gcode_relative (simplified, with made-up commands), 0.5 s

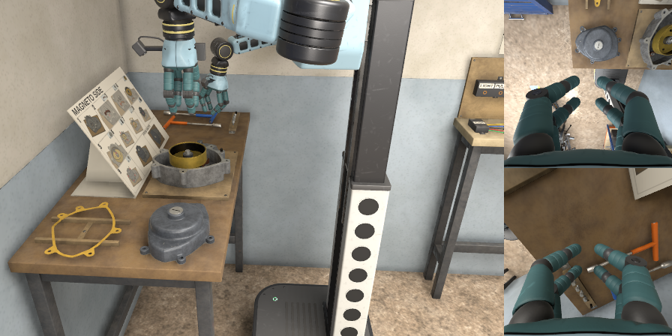R 392 -347 945, 19 4 -98, 89 -42 16, 17, tips 19 -17 131, 19 17 131, -19 17 131, -19 -17 131. L 345 317 1207, 0 0 -100, 0 -100 0, 23, tips 18 20 131, 19 -19 131, -19 -20 131, -19 20 131. Base. Camera 157 1164 1520, 5 -88 -47, -100 -6 0

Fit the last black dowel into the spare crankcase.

T1 G91 G1 X-23.8 Y-130.0 Z-12.1 A-9.2 B10.2 C15.9 S17.0
T2 G91 G1 X-0.1 Y-0.4 Z0.1 A0.0 B0.0 C0.0 S23.4
